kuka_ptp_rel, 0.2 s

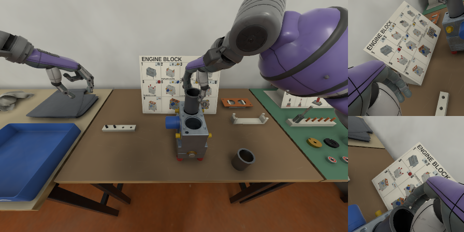R joints 111 41 -62 118 68 -85 41, 509 -66 1046, 4 0 -100, 87 50 3, 46, tips 15 16 124, 24 78 125, 6 77 125, -10 42 56. L joints 101 69 -47 94 98 -81 -21, 526 323 1042, -1 0 -100, -71 70 0, 38, tips 15 -20 124, 24 -73 125, 6 -73 125, -10 -40 66. Torso joints 383. Base. Head 0 45. Camera 183 0 1265, 71 0 -71, 0 -100 0

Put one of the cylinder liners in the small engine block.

R: PTP_REL {A1 -0.89, A2 0.34, A3 -0.31, A4 0.45, A5 -0.80, A6 0.62, A7 0.09}
R: GRIP(31.5)
L: GRIP(38.0)
